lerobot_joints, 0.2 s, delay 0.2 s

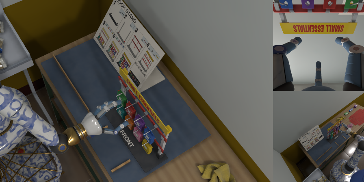R joints 74 21 13 119 108 70 156, 486 -343 388, 100 2 0, -2 87 50, 103, tips 0 -60 147, 52 30 147, -51 29 147. Torso joints 586. Base. Camera 151 -872 1674, 30 38 -87, 84 -54 5
{"j1.pos": 74.3, "j2.pos": 20.6, "j3.pos": 12.7, "j4.pos": 119.1, "j5.pos": 108.4, "j6.pos": 69.9, "j7.pos": 156.4, "grip.pos": 72, "thumb_x.pos": 0.0, "thumb_y.pos": -59.6, "thumb_z.pos": 146.8, "index_x.pos": 51.6, "index_y.pos": 29.8, "index_z.pos": 146.8, "middle_x.pos": -51.1, "middle_y.pos": 29.4, "middle_z.pos": 146.9, "t1.pos": 585.7, "forward.pos": 0.0, "left.pos": 0.0, "turn_left.pos": 0.0}

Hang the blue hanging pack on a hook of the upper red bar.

{"done": true}
